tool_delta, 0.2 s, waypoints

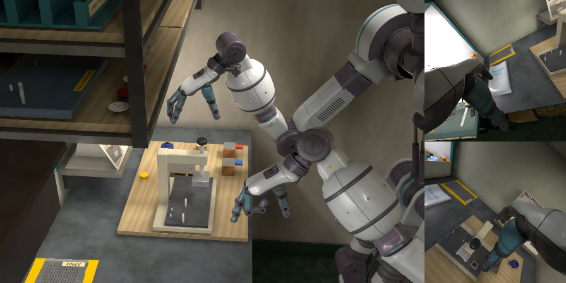R -41 763 1426, 0 100 0, -99 0 -17, 119, tips 21 -14 152, 30 130 154, 6 130 155. L 145 834 1017, 0 100 0, 99 0 17, 86, tips 21 14 152, 22 -129 153, 8 -55 93. Base. Camera 1137, 1 52 86, 100 -2 0

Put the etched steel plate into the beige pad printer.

R490501506500500500499t500503501i500496501m500496500 L513500504502499504493t500496501i500511502m500500500 B500500500
